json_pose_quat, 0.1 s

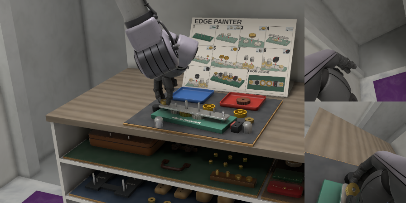R 402 -327 65, -1 1 -100, 75 66 0, 19, tips 14 30 124, 22 65 125, 5 63 125, -11 40 63, -27 38 57. L 592 425 230, 0 0 -100, -100 0 0, 96, tips 15 12 123, 26 -105 124, 5 -106 125, -16 -106 122, -40 -102 103. Base. Camera -985 -478 599, 92 13 -36, 11 -99 -7
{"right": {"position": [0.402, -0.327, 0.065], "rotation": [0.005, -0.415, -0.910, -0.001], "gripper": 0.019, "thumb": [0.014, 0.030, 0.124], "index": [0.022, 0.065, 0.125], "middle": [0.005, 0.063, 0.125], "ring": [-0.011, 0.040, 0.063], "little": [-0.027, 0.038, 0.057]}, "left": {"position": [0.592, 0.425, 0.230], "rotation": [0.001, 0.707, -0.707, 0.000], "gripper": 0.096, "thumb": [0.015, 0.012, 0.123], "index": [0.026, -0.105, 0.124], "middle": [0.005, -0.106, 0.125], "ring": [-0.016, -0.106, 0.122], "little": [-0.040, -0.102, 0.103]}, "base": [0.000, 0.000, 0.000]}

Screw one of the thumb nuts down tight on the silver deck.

{"right": {"position": [0.402, -0.326, 0.065], "rotation": [0.002, -0.629, -0.777, 0.001], "gripper": 0.004, "thumb": [0.017, 0.048, 0.118], "index": [0.021, 0.054, 0.122], "middle": [0.005, 0.054, 0.121], "ring": [-0.011, 0.040, 0.060], "little": [-0.027, 0.038, 0.055]}, "left": {"rotation": [0.000, 0.707, -0.707, 0.000]}}
